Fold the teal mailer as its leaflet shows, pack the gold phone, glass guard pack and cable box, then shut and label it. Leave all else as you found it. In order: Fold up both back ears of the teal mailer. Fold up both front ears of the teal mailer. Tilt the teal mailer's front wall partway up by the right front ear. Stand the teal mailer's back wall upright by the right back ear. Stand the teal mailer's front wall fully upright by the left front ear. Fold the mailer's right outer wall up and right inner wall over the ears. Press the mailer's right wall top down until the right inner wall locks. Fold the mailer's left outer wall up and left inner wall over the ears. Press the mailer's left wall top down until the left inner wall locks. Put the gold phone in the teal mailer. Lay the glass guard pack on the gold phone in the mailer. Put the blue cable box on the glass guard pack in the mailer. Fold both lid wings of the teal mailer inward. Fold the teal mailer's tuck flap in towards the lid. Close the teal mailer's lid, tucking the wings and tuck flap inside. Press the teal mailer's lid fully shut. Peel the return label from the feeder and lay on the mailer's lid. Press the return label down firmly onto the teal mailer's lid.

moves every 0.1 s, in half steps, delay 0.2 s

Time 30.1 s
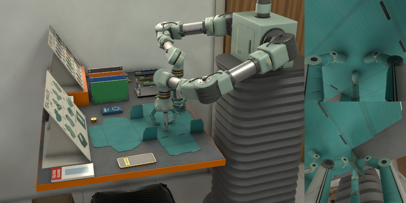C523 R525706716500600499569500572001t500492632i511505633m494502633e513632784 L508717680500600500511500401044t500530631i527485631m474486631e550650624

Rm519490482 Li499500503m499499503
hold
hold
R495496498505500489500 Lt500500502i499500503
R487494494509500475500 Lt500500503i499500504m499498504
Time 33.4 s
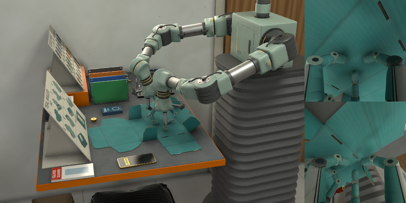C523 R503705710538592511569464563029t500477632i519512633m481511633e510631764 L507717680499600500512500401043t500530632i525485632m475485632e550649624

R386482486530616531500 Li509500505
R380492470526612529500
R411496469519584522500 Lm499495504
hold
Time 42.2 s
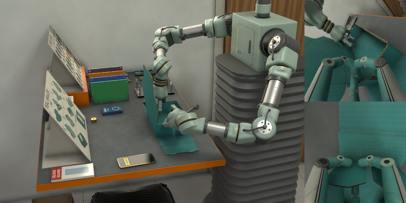C523 R497714710483598496595515474018t500483633i514508633m485509633e513638780 L515696661476532592588548506000t500503632i506495633m496494633e599681596

R517436510498500486500
R528422515492500479500
R524434535486520476500
R511456560486548478500
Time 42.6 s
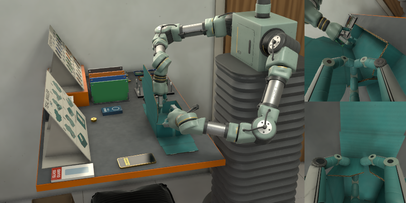C523 R499708710487599495596511473029t500477633i520511633m480511633e513635781 L515696661476532592588548506000t500503632i506495633m496494633e599681596

R496490586488572479500
R486518599489586480500
R480530603491590481500
R478530602494592480500
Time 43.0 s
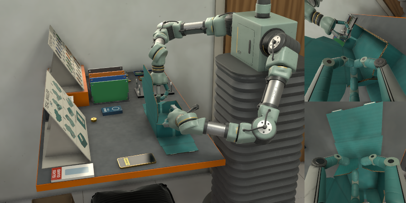C523 R501702720497599489586497449030t500477633i520511633m480512633e516633792 L515696661476532592588548506000t500503632i506495633m496494633e599681596

R479534600494590480500
R480544594496590479500
R485542572497570483500
R492526542
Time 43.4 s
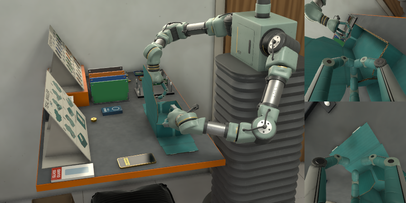C523 R497708738503599485543485411030t500477633i520511633m480512633e526639809 L515696661476532592588548506000t500503632i506495633m496494633e599681596

hold
hold
hold
hold
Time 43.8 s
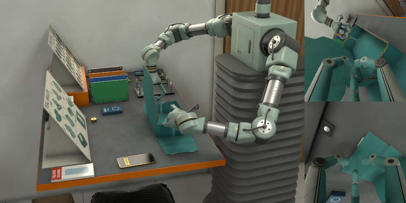C523 R495712743505598483526482405030t500477633i520511633m480512633e529641812 L515696661476532592588548506000t500503632i506495633m496494633e599681596

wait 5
R501498498500502500500
hold
hold
hold
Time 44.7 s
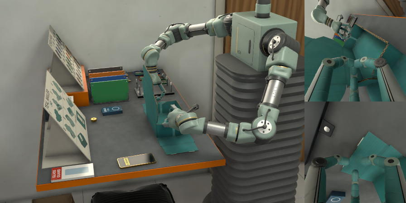C523 R496712743504598483526483405030t500477633i520511633m480512633e529641812 L515696661476532592588548506000t500503632i506495633m496494633e599681596

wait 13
Lm517514482
hold
hold
hold
hold
R520512505500504500500
R533526508500510500500
R533532508
R522526501
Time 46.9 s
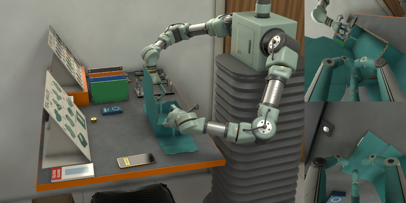C523 R497713744504598483524483404030t500477633i520511633m480512633e530642813 L515696661476532592588548506000t500503632i506495633m496494633e599681596

R511514490
R509504480
R506492481496500498500
R505482489492500499500t500499501
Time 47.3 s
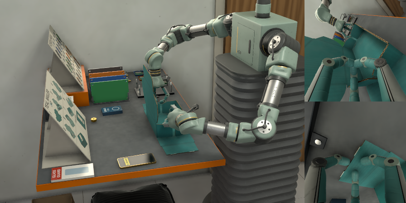C523 R500717744503598483521483404030t500478632i520511633m480512633e532644814 L515696661476532592588548506000t500503632i506495633m496494633e599681596

R503474493486500496500
R502468495480500495500t500502499
R503462493472500494500t500503499
R504458491468500494500t500504498
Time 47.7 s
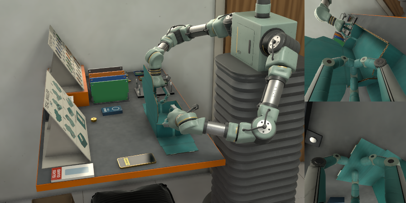C523 R500715742504598480520479404032t500474634i520511633m480512633e532644815 L515696661476532592588548506000t500503632i506495633m496494633e599681596

R505454485466500493500t500505498
R506454476468498494500t500506497
R509456465476498496500t500507497
R512460455482498496500t500507497
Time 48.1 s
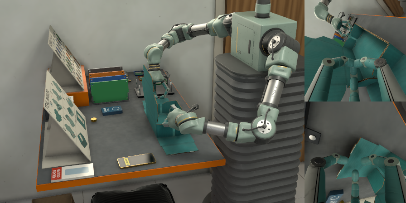C523 R501708742508593463519462409033t500473634i520511633m480512633e537643820 L515696661476532592588548506000t500503632i506495633m496494633e599681596

R514464445t500507498
R515470437490500498500
R516478430493500497500t500502502
R517486429493500497500t500499504
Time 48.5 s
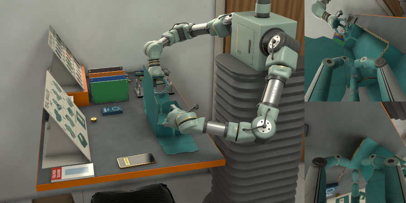C523 R502701735509589454519454413027t500481629i520511633m480512633e536643819 L515696661476532592588548506000t500503632i506495633m496494633e599681596

R517496429t500496505
R514506439500500500500t500499504i496498500m504498500
R507522475524498506500t500500503i495498500m505497500
R501532513548498511500t500501503i495498500e455474449
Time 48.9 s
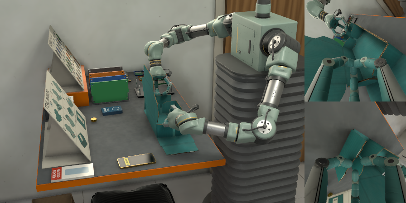C523 R504699724510587452518451415026t500483630i520511633m480512633e532645813 L515696661476532592588548506000t500503632i506495633m496494633e599681596

R495534531574500516500t500497502i495497500m505497500
R494528528586500519500t500500499i497498498m503498498
R495516515568500515500t500502498i497498497m504498497
Rt500505498i496498497m504498497
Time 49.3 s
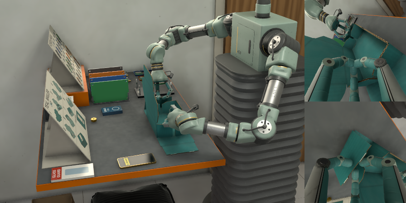C523 R504704725507595471520470407018t500483633i515509633m485509633e526643808 L515696661476532592588548506000t500503632i506495633m496494633e599681596

Ri496498498m504498498
R501498503505500502500t500504499m504498498
Rt500504498i496498498m504498498
Rt500504498i496498498m504498498
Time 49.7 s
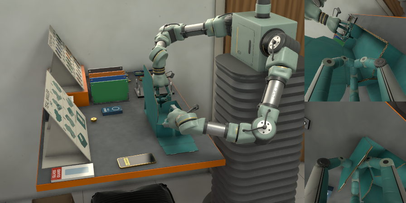C523 R504706728500600499521499402009t500486631i510506630m490506630e519638796 L515696661476532592588548506000t500503632i506495633m496494633e599681596

Rt500504499i496497498m504497498
Rt500504499i496497498m504497498
Rt500505498i495497497m505497497
Rt500506497i494496496m506497496
Rt500507497i493496496m507496496
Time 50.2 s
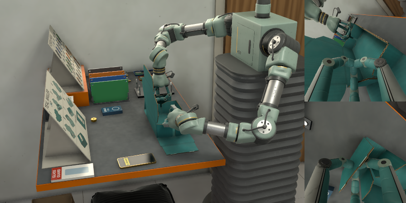C523 R504706728500600500521500402003t500488630i508505629m493504629e519637796 L515696661476532592588548506000t500503632i506495633m496494633e599681596

Rt500508496i492495495m508495495
Ri491495494m509495494
Rt500510494i490494493m510494493
R502486496502500501500i490494492m511494492
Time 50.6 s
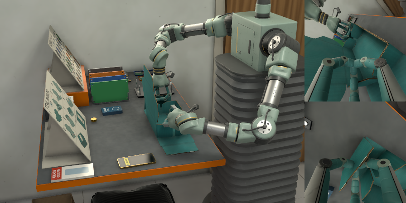C523 R504706728500600500521500402003t500489631i507505630m493504630e519637796 L515696661476532592588548506000t500503632i506495633m496494633e599681596

R501466492506500501500t500511493i489493491m511493491
R504448482510500502500t500511492i488493490m512493490
R506440472513500501500t500512491
R508438462512500503500t500511492
R511442452512500503500t500510493i489493490m511493490 Li480513481
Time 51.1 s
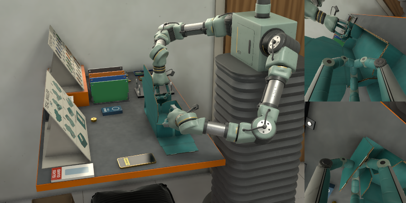C523 R504701727499600504521504402002t500489632i507505631m493504631e517633793 L515696661476532592588548506000t500503632i506495633m496494633e599681596

R514450445512500503500i489493491m511493491
R515458437513500501500i490493491
R513468442510500502500t500509494i491493492m509493492
R509480460t500504497i497497496m503497496
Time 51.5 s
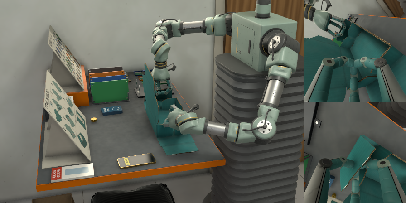C523 R505693722498599510521510403004t500489632i507506631m493505631e513628785 L516696661476532592588547506000t500503632i506495633m496494633e599681596

Rt500498500i504501500m496502500
Rt500495500i507503501m493503501
Rt500495501i508503502m492503502
Ri505502502
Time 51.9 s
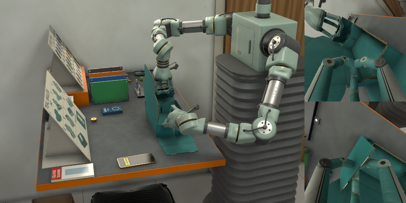C523 R506690714497599514521515403006t500487632i508506631m492506631e511625776 L516696661476532592588548506000t500503632i506495633m496494633e599681596

Ri502501501m498501501
hold
R498492514492500499500t500490501i507504500m493504500
R492480542476500494500t500480501i514508501m486508501
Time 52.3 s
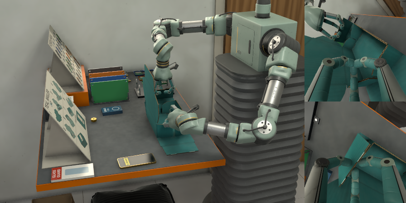C523 R506690714497599514521515403018t500483633i514508633m485508633e511625776 L515696661476532592588548506000t500503632i506495633m496494633e599681596

R486472570467486492500t500475506i520512511m480512511
R482472588462458492500t500470512i517510512m483510512
R481478597467424496500t500486511i514508510m486508510
R477486599473394501500t500497506
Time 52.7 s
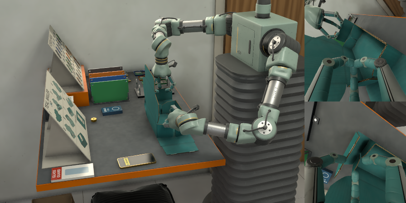C523 R505687721500600502525502403057t500460638i530518640m470518640e516627792 L516696661476532592588548506000t500503632i506495633m496494633e599681596

R476492601479378508500t500505502
R475492605483374512500e561468598
R474494607485386513500e559470584
R477510599491422511500e553484568
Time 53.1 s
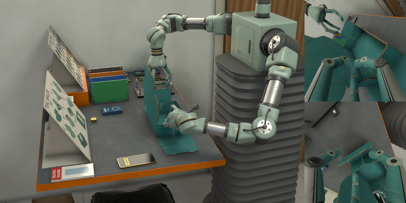C523 R502685734502599488566489426078t500452647i540523646m460523646e523625808 L515696661476532592588548506000t500503632i506495633m496494633e599681596

R483526582e541498549
R491526553
hold
R499502506
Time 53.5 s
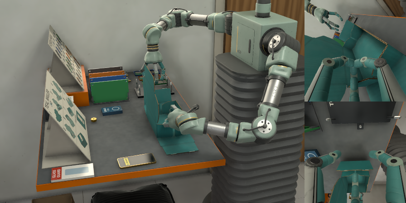C523 R497687752504598483595491469077t500453647i540523646m460523646e533622822 L515696661476532592588548506000t500503632i506495633m496494633e599681597

hold
hold
hold
hold
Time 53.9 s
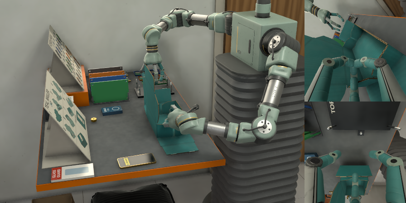C523 R497688754503598483595491470077t500453647i540523646m460523646e534622822 L515696661476532592588548506000t500503632i506495633m496494633e599681597

R501498498
R502498496
hold
hold
R501498498
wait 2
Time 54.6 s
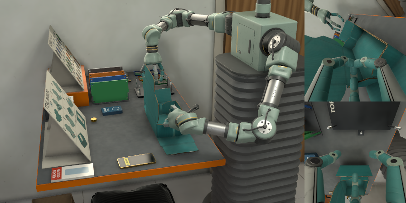C523 R497688754503598483595492469077t500453647i540523646m460523646e534622822 L515696661476532592588548506000t500503632i506495633m496494633e599681597

R504544482486498496500t500502499i499500500m501500500
R508584467472498494500t500508499i491495499m509495499
R511596450458500492500t500503499i497498499m503498499
R514572439448500490500t500509499i489493498m511493498
R518538416441502489500t500499500i502501500m498501500
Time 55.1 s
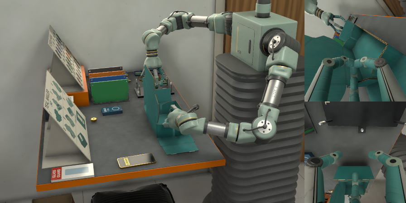C523 R498696750506597475595487471068t500457646i536521646m464521646e534625822 L515696661476532592588548506000t500503632i506495633m496494633e599681597

R523516394440502488500
R523504375443502490500
R524500368449500490500m495503500
R518498381
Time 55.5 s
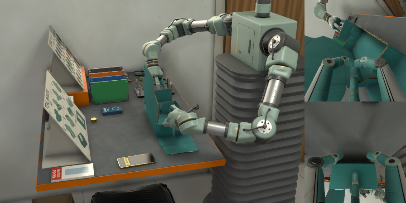C523 R501703733512581443593470479067t500457646i536521646m465520645e536638821 L515696661476532592588548506000t500503632i506495633m496494633e599681597

R513498398490500498500
R513496412518500504500
R516494421538500508500m501499500
R512496440554500511500t500504499i495497499m507495499e424448406
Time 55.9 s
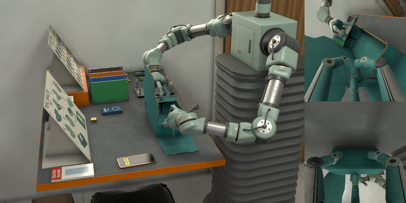C523 R504703715514574434592466482071t500457646i537521646m461523645e531644813 L515696661476532592588548506000t500503632i506495633m496494633e599681597

R508502458561500514500t500506499i492496498m510494498
R504512476567500512500
R504520482568500511500t500505499m507496498
R502530486565498507500
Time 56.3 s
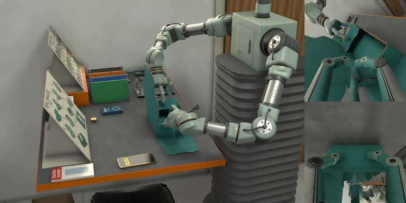C523 R505703709509591460594479474064t500459645i536518645m467519644e519636798 L515696661476532592588548506000t500503632i506495633m496494633e599681597

R500536489561498506500t500504499
R501534494548498502500i495500499
R502530496536498499500
R502524501521498496500
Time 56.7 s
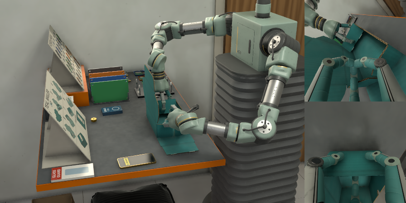C523 R505708708506600493595492469057t500461644i532516644m470518643e512630779 L515696661476532592588548506000t500503632i506495633m496494633e599681597

R502520505511498496500t500503499i496500499m502498499
R501516507502500496500t500504499i495500499m504498499
R501510507497500497500t500505498i495499498m504497498
R499506508t500505498i494498498m505498498
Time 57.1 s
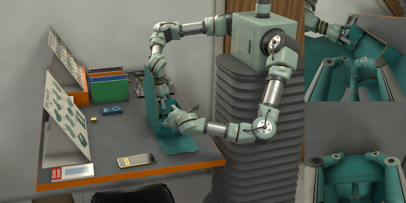C523 R505712708508600501595493469053t500463644i530516643m471516642e511630773 L515696661476532592588548506000t500503632i506495633m496494633e599681597

R499502508495500498500t500505498i494498498m505497498
R499500508492500499500i493498497m506497497
R501498507490500498500t500505497i493497496m507496496
R501498507490500498500t500505497i493497496m508496495
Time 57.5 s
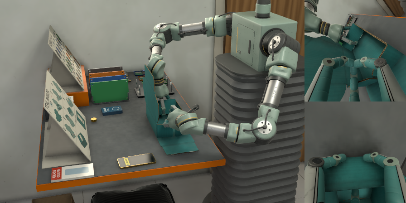C523 R505713709509600498595491469046t500468642i526514641m473516641e512632776 L515696661476532592588548506000t500503632i506495633m496494633e599681596

R499496506488500497500t500505497m509495495
R499498508488500497500i494498497m510495495
R499498508488500497500t500505497i492497492m512493489
R499500508492500499500t500507492i491496489m514492486
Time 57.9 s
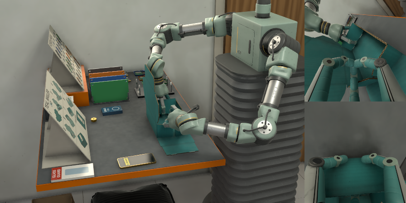C523 R505712709511599492595487470040t500472639i522512638m473515640e513633780 L516696661476532592588548506000t500503632i506495633m496494633e599681596

R499498508t500507490i491496490m514492486
R499498506i493498493m514493488
hold
Ri496500498m512493491
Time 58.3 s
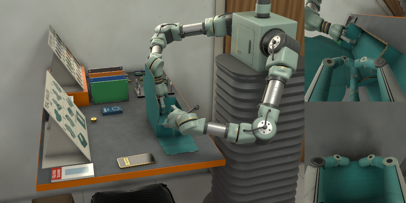C523 R505713710512599489595486471028t500477630i516507628m477513633e513634782 L515696661476532592588548506000t500503632i506495633m496494633e599681596

Rt500510497i490496496m519489489
Ri489496496
Rt500510497m519489489
Rm517490488
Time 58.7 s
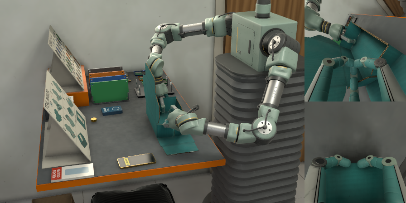C523 R505713711511599489594486470018t500482628i512504626m481511631e513634783 L515696661476532592588548506000t500503632i506495633m496494633e599681596

Ri494499497
Rt500505497i494500497m516490487
Rt500505497i494500497m517490487
Rt500508497i492499497m519489486
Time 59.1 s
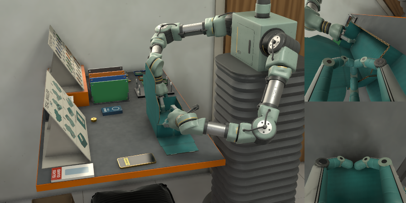C523 R505713711511599489594486470012t500485628i508501624m483510631e513634783 L515696661476532592588548506000t500503632i506495633m496494633e599681597

Rt500510496i490498496m521488485
hold
hold
hold
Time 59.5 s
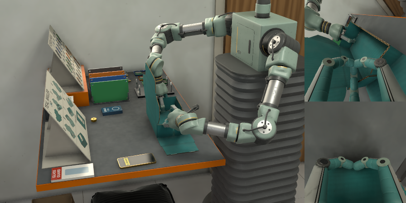C523 R505713711511599489594486470007t500488628i506500625m486509631e514634783 L515696661476532592588548506000t500503632i506495633m496494633e599681596

hold
Rt500509495i490498494
hold
hold
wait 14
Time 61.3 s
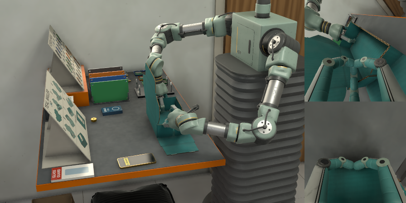C523 R505713711511599489594486470007t500488628i506500626m486509632e514634783 L515696661476532592588548506000t500503632i506495633m496494633e599681596

hold
hold
hold
hold
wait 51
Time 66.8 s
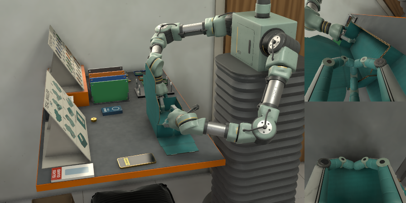C523 R505713711511599489594486470007t500489628i506501626m486509632e513634783 L515696661476532592588548506000t500503632i506495633m496494633e599681596

hold
hold
hold
hold
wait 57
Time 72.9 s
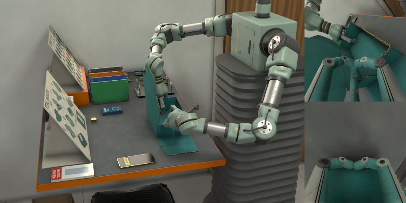C523 R505713711511599489594486470007t500489628i506501626m486509632e513634783 L516696661476532592588548506000t500503632i506495633m496494633e599681596

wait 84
R501504503512500508500 L505514509t500487488i479513480m517514481
R500512504527500514500 L504514511t500486488i478514480m518514481
R501520503537500519500 L502514514i478514479m518514480
R501522503539500520500t500508495m519488484 L502514514
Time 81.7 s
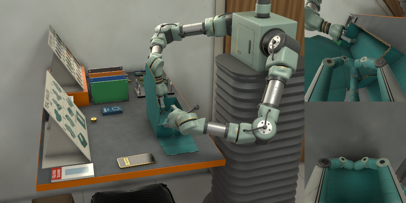C523 R505713711511599490595487470007t500489628i506501626m486509632e513634782 L516696661476532592588548506000t500503632i506495633m496494633e599681596

R501514498530500516500t500504498i494500496m514491489 Lt500486487
R500502496t500497502i503505502m505496497
R502496495509500504500t500490504i511509505m495502502
Rt500492503i510509505m496501502
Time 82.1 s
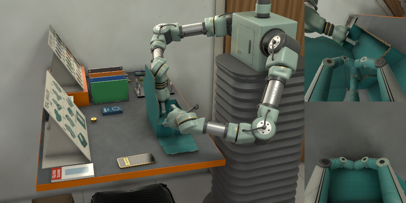C523 R505717711500599512595504469006t500489629i507500627m487508631e510631769 L515696662476532592588548506000t500503632i507495633m496494633e599682597

R502496495t500486504i514512505m490505502
Rt500492501i510508502m491504501
R502498496t500496500i505504501m492504501
R501498498496500498500t500500499i501500500m494502501
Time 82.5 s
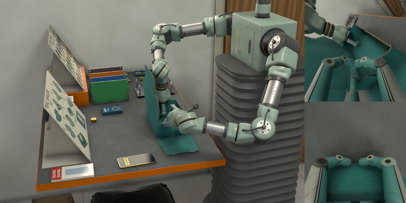C523 R505716710499599514595506469029t500476634i520511633m481511632e510630766 L515696663476532592588548506000t500503632i506495633m496494633e599682597

R500498500486500496500i499499499
R501498503474500495500
R501498503464500493500m499500500
R501496503459500493500t500503500i497498500m499501500
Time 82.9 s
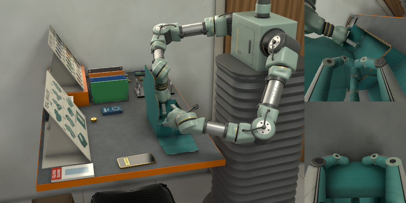C523 R505716710500599511595504469037t500475633i522513633m475514633e511631770 L515696662476532592588548506000t500503632i507495633m496494633e599682597

R500496504460500491500t500506497i493496496m509496495
R499496506466500489500t500509495i488493493m515492492
R499496506470498489500t500509494i488493492m516491491
R498496504474498489500t500507496i490495494
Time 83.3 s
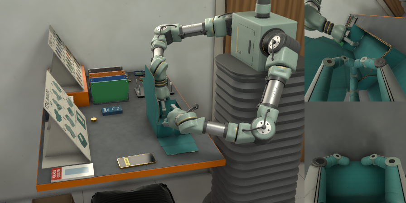C523 R505716709504600492595494469035t500477633i520511632m474515633e513635780 L515696663476532592588548506000t500503632i507495633m496494633e599682597

R499498502478498490500t500507497i492496496m509495495
R499498502483498490500t500507498i493497497m510495495
R501498503488498492500t500507499i493498498m511493495
R502498501494498493500t500507498i493498498m512492493
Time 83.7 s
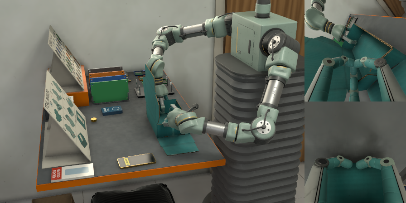C523 R505716710511596476594482472013t500485628i510504625m484510629e517639790 L515696663476532592588548506000t500503632i507495633m496494633e599682597

Rt500508497i492498497m514491490
R503498499499500497500t500508496i492497495m516490487
hold
Rt500511495i489496493m519489485
